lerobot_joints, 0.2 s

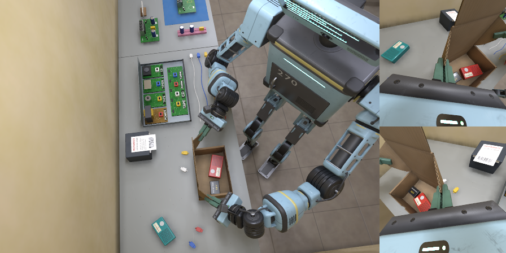R joints 29 29 -37 131 -5 -79 -137, 476 -163 156, 83 7 -55, 8 -100 0, 2. L joints 66 12 -32 58 -98 70 -64, 631 43 156, 17 -83 -54, -98 -19 -1, 2. Torso joints 485. Base. Camera 770 141 1222, -26 -32 -91, -72 69 -4
{"right_j1.pos": 29.3, "right_j2.pos": 28.6, "right_j3.pos": -37.2, "right_j4.pos": 130.6, "right_j5.pos": -4.5, "right_j6.pos": -78.7, "right_j7.pos": -136.6, "right_grip.pos": 2, "left_j1.pos": 66.1, "left_j2.pos": 11.6, "left_j3.pos": -31.8, "left_j4.pos": 57.9, "left_j5.pos": -98.2, "left_j6.pos": 70.5, "left_j7.pos": -64.1, "left_grip.pos": 2, "t1.pos": 485.5, "forward.pos": 0.0, "left.pos": 0.0, "turn_left.pos": 0.0}

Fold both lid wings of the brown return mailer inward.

{"right_j1.pos": 30.1, "right_j2.pos": 22.3, "right_j3.pos": -40.4, "right_j4.pos": 129.1, "right_j5.pos": -13.6, "right_j6.pos": -85.4, "right_j7.pos": -133.6, "right_grip.pos": 0, "left_j1.pos": 60.1, "left_j2.pos": 14.9, "left_j3.pos": -32.5, "left_j4.pos": 71.0, "left_j5.pos": -103.5, "left_j6.pos": 65.0, "left_j7.pos": -52.1, "left_grip.pos": 0, "t1.pos": 485.4, "forward.pos": 0.0, "left.pos": 0.0, "turn_left.pos": 0.0}
